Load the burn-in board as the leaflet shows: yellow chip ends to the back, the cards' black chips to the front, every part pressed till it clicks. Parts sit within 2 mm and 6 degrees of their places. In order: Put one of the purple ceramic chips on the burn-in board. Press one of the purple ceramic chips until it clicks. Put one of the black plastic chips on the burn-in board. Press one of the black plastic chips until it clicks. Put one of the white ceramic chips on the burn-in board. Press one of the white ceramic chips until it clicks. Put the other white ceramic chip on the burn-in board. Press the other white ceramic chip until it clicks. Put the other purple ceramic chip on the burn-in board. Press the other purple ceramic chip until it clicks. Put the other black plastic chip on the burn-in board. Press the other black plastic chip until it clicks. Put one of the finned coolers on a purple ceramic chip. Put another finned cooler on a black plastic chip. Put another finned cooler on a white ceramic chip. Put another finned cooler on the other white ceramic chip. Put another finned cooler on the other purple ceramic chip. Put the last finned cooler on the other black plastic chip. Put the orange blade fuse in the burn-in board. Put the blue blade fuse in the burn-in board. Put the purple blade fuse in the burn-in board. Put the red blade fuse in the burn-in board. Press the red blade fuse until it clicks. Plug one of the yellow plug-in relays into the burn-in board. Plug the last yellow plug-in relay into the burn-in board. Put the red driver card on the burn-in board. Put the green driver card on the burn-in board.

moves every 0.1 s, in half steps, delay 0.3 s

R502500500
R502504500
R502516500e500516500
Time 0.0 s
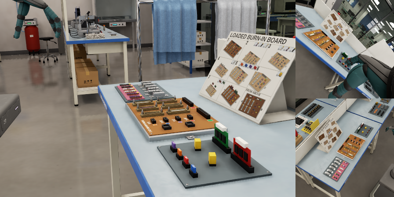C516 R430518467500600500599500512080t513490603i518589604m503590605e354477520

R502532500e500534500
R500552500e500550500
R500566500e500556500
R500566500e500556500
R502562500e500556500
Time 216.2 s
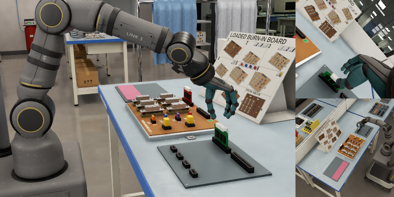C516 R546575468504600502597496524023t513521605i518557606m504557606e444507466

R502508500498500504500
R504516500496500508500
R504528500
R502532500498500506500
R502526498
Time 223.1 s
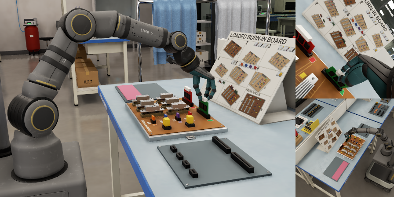C516 R544579531500600495597502526005t512528605i518546606m500546605e451515490

Rt500499499i500502499m500502499
R500500498t500496500i500507500m500506500
Rt501492500i500510499m501509500
Rt501495500i500507500
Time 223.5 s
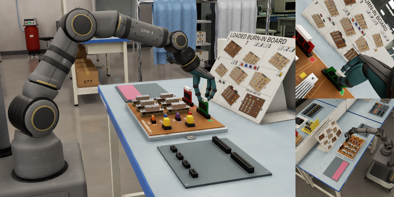C516 R544579530499600495597502526010t512526605i518549606m500549605e451515489

Rt501498500m502504500
R500496498t500501500m502501500
R500476498
R500450498t500501500
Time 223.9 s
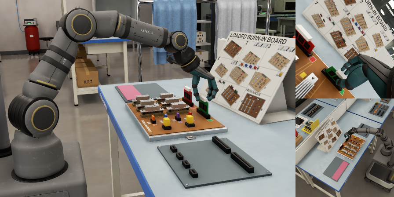C516 R544579530499600495597502526025t512520604i518557605m501557605e451515489

R492416496
R478396492t500497500i500503500m501503500
R450394485t500492500i500508500m501508500
R420408480t500486500i500513500m500514500
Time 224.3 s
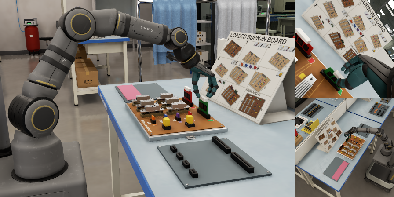C516 R544575530499600495597502526024t513521604i518558606m503558605e451515489

R395440472t500483500i500517500m500517500
R383468468t500482500i500518500m500518500
R391488470498500502500t500482499i500517499m500518500
R411498476t500486498i500513498m500514500
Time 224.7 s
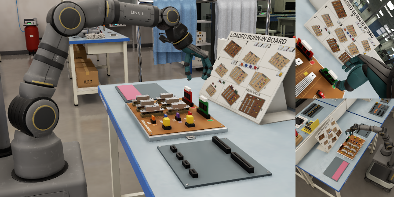C516 R536559528499600495597502526043t512512605i518567606m504568605e445510484

R444500485m500508500
R470502491
R490500496
hold
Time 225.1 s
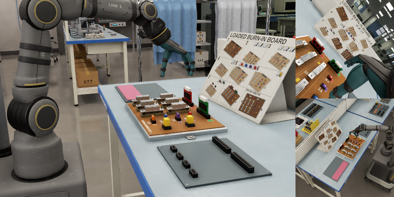C516 R519556524499600495597502526080t512492604i518587605m503588605e432505473

hold
hold
hold
hold
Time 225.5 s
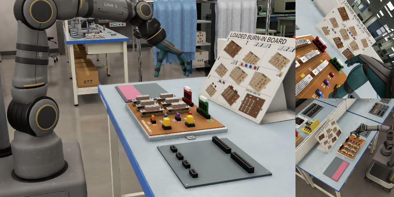C516 R517556523499600494597503526080t512490603i518589604m503590605e430504470

hold
hold
hold
hold
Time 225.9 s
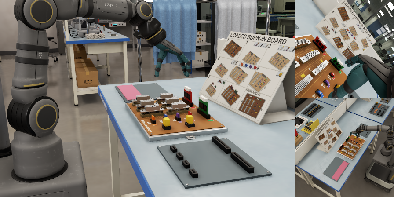C516 R517556523499600494597503526080t512490603i518589604m503590605e430504470

hold
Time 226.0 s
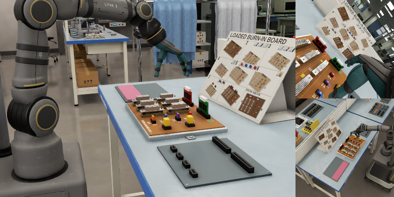C516 R517556523499600494597503526080t512490603i518589604m503590605e430504470

hold
hold
hold
hold
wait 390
done
